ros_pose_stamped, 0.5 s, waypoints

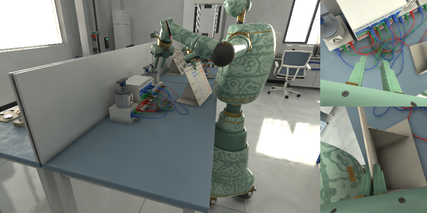R 307 -41 221, -31 58 -75, 86 -17 -48, 3. L 446 374 304, 32 -28 -90, -64 -77 1, 30. Base. Camera 131 1314 499, 28 -87 -40, -95 -31 1
right_pose: {position: {x: 0.3069, y: -0.0406, z: 0.2206}, orientation: {x: -0.762, y: -0.544, z: -0.044, w: 0.347}}
right_gripper: {position: 0.0028}
left_pose: {position: {x: 0.4457, y: 0.3735, z: 0.3045}, orientation: {x: 0.918, y: -0.332, z: 0.205, w: 0.077}}
left_gripper: {position: 0.0296}
base: {forward: 0.0000, left: 0.0000, turn_left: 0.000}

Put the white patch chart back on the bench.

right_pose: {position: {x: 0.3073, y: -0.0405, z: 0.2174}, orientation: {x: -0.763, y: -0.544, z: -0.041, w: 0.347}}
right_gripper: {position: 0.0000}
left_pose: {position: {x: 0.4456, y: 0.3735, z: 0.3045}, orientation: {x: 0.918, y: -0.332, z: 0.205, w: 0.077}}
base: {forward: 0.0003, left: 0.0000, turn_left: 0.000}
